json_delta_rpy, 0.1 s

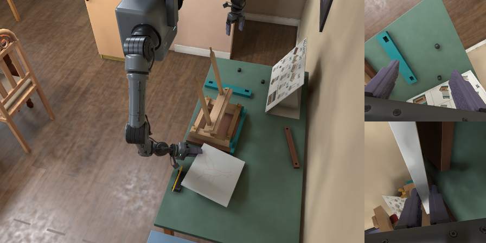R 300 -248 60, 89 35 -30, -28 -12 -95, 17. L 330 499 332, 0 0 -100, 68 74 0, 85. Base. Camera 520 -1227 1464, -20 63 -75, 96 27 -2

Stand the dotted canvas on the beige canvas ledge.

{"right": {"position": {"x": -1.3, "y": 0.2, "z": 12.3}, "rotation": {"roll": 0.6, "pitch": -1.4, "yaw": 0.1}, "grip": 0.00}}
